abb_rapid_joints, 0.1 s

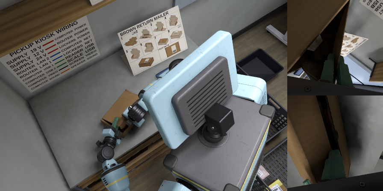R joints 83 17 -87 101 48 -90 -3, 465 -23 894, 33 -2 -94, -94 6 -33, 0. L joints 39 21 -33 91 90 -43 -129, 520 16 921, 34 -91 -22, 43 -6 90, 8. Torso joints 483. Base. Camera 67 326 2134, 30 -37 -88, -84 -53 -6
T_ROB_R: MoveAbsJ [82.7,17.1,-86.8,101.3,48.4,-89.7,-2.8], vmax, fine, tool0;
T_ROB_R: g_MoveTo 0.0;
T_ROB_L: MoveAbsJ [38.6,20.8,-33.2,91.1,89.7,-43.4,-128.9], vmax, fine, tool0;
T_ROB_L: g_MoveTo 7.5;
Set_torso [482.7];
Set_base [0.0,0.0,0.0];

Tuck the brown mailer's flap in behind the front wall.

T_ROB_R: MoveAbsJ [82.0,17.5,-87.3,102.4,47.0,-89.3,-1.7], vmax, fine, tool0;
T_ROB_L: MoveAbsJ [36.3,19.8,-32.0,90.1,92.1,-42.6,-137.1], vmax, fine, tool0;
T_ROB_L: g_MoveTo 4.9;
Set_base [0.0,-0.1,0.0];
